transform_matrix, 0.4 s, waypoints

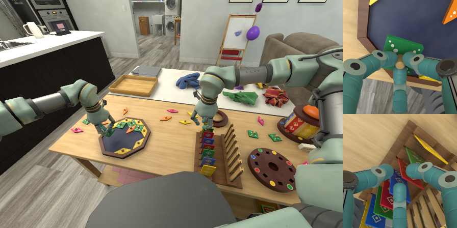R 456 -243 160, 8 -5 -100, -33 -94 2, 20, tips 0 -18 146, 16 9 147, -16 9 147. L 570 234 93, 1 0 -100, 35 -94 0, 7, tips 0 13 146, 11 -6 146, -9 -5 146. Base. Head -12 43. Camera 107 -17 586, 71 -15 -68, -21 -98 0
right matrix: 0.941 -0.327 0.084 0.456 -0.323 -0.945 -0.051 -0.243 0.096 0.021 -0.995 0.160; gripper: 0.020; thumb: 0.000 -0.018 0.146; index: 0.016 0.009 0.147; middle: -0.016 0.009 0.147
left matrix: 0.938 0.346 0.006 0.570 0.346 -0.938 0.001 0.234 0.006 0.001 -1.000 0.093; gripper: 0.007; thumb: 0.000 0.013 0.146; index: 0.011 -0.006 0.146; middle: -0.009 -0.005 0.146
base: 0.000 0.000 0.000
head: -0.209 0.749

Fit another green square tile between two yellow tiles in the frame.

right matrix: 0.964 -0.253 0.080 0.429 -0.245 -0.965 -0.093 -0.420 0.101 0.070 -0.992 0.177; middle: -0.015 0.008 0.147
left matrix: 0.925 0.381 0.004 0.530 0.381 -0.924 -0.005 0.166 0.002 0.006 -1.000 0.097; gripper: 0.000; thumb: 0.000 0.007 0.144; index: 0.003 -0.001 0.142; middle: -0.002 -0.001 0.143
